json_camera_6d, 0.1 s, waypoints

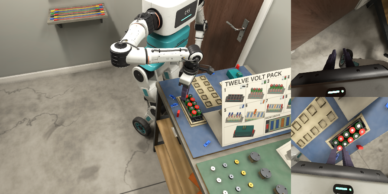R 200 -6 1008, -1 67 74, -50 64 -58, 21. L 418 -121 1864, 0 67 74, -13 73 -67, 30. Base. Camera 1672, 0 -67 -74
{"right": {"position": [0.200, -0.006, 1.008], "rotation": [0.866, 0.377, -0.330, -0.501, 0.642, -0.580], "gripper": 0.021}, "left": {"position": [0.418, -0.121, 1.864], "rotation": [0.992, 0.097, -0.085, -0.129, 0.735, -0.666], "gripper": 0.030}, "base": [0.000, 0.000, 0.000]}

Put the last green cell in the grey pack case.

{"right": {"position": [0.200, -0.002, 1.013], "rotation": [0.866, 0.371, -0.336, -0.500, 0.645, -0.578], "gripper": 0.000}, "left": {"position": [0.418, -0.121, 1.864], "rotation": [0.992, 0.098, -0.084, -0.129, 0.740, -0.660], "gripper": 0.030}, "base": [0.000, 0.000, 0.000]}
